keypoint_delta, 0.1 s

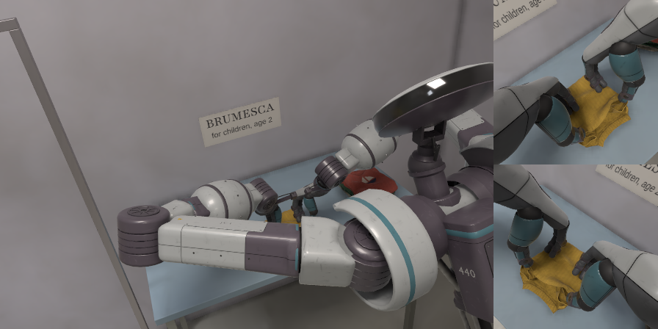R 88 964 1118, -5 98 -19, -54 14 83, 42, tips 21 27 153, 30 89 155, 6 89 154. L -17 964 1078, 15 98 -13, 14 -15 -98, 42, tips 22 -27 153, 30 -89 155, 6 -90 155. Base. Camera 1030, -7 53 85, 99 13 0

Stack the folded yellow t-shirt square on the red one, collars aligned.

R498501502501497497506499489t500499500i500500500m500500500 L500500502502497489501502497t500501500i500500500m500499500
